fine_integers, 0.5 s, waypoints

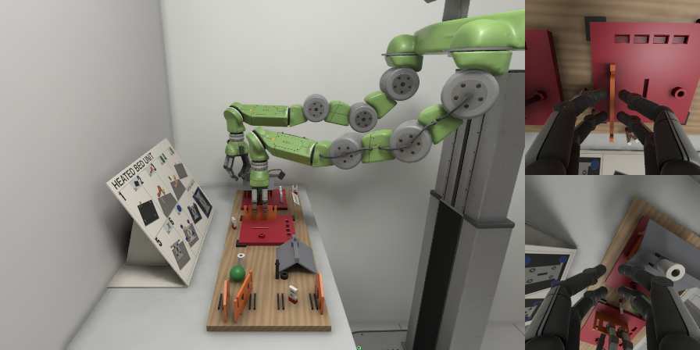R 669 -291 142, 0 0 -100, -89 -46 0, 16, tips 18 -16 147, 18 16 146, -18 15 146, -18 -15 146. L 581 -106 83, -1 -1 -100, 4 100 -1, 14, tips 18 15 146, 18 -15 147, -18 -14 146, -18 14 146. Base. Camera 596 978 582, -2 -94 -33, -100 2 -1
66896,-29137,14245,26820,-16335,-6,1585,1842,-1589,14661,1842,1596,14631,-1842,1547,14618,-1842,-1547,14618,58097,-10626,8309,-703,-31332,149,1406,1827,1534,14640,1842,-1472,14652,-1842,-1441,14638,-1842,1445,14623,0,0,0

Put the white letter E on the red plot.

66879,-29143,14255,26815,-16333,8,1587,1842,-1600,14612,1842,1627,14642,-1842,1582,14609,-1842,-1583,14609,57362,-6366,11724,-1899,-31304,144,1725,1829,1698,14638,1842,-1665,14657,-1842,-1632,14643,-1842,1631,14628,2,2,2
